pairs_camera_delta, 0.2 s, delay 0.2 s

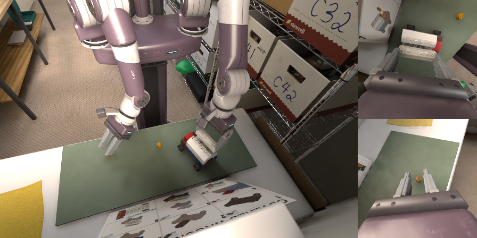R -261 105 650, -55 82 19, -71 -57 41, 33. L 103 57 610, -13 66 74, -59 -65 47, 88. Base. Camera 645, 5 -62 -79

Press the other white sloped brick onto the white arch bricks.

R: position x=+0 y=+0 z=+0 | L: position x=-1 y=+2 z=+2 grip=-10 | base forward=+0 left=+0 turn_left=+0.0
